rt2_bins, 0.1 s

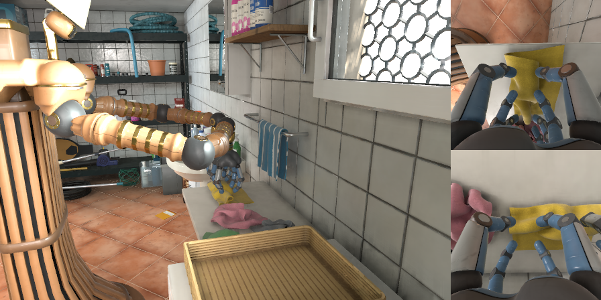R 690 -70 76, 0 1 -100, 76 65 0, 66, tips 0 -43 178, 43 0 179, 0 43 179, -43 0 179. L 701 84 75, 0 0 -100, 76 66 0, 63, tips 0 41 179, 40 0 179, 0 -41 179, -41 0 179. Base. Camera 264 -1393 611, 29 92 -25, 95 -31 -1

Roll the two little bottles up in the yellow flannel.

0 129 125 136 128 128 128 169 128 128 128 128 128 128 128 128 128 128 128 128 130 129 136 128 128 128 173 128 128 128 128 128 128 128 128 128 128 128 128 128 128 128
